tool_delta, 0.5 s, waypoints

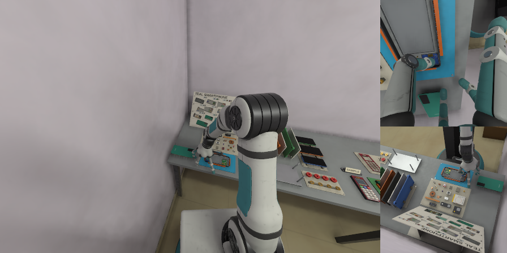R 81 754 472, -14 99 -3, -95 -14 -27, 71, tips 0 -42 147, 111 -36 131, 25 36 146, -26 36 146, -113 -37 129. Base. Camera 779, 0 69 73, 100 0 0

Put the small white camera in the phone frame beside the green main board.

R500504480496500500502t500498500i502499498m500500500r500500500l500500500 B500500500
